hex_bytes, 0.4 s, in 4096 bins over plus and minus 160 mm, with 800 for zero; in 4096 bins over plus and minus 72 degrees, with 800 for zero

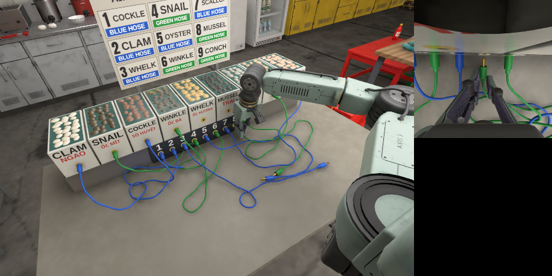R 103 566 669, -8 98 16, 87 0 48, 14. Base. Camera 608, -4 67 75, 100 6 0

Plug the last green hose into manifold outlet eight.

8617FC811800800800FFF800800800
